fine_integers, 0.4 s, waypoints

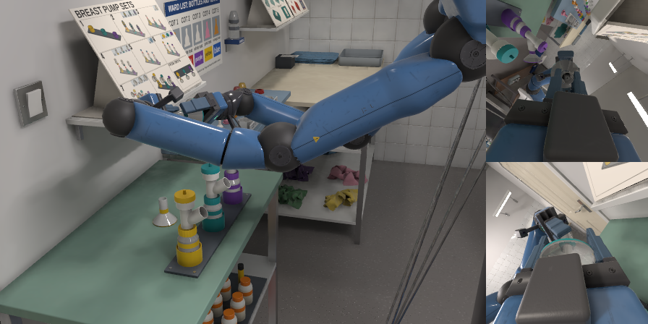R 684 98 1134, 44 90 5, 68 -30 -67, 73. L 688 111 1137, -5 -96 -29, 44 -28 85, 23. Base. Camera 190 1126 1485, 28 -88 -39, -95 -30 -2
68376,9796,113388,-15790,-2999,-10226,7280,68765,11096,113728,18367,3972,-3602,2263,0,0,0

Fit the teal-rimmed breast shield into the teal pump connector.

68410,9800,113356,-15820,-2978,-10242,6800,68783,11103,113770,18325,3979,-3596,3563,10,-5,-1
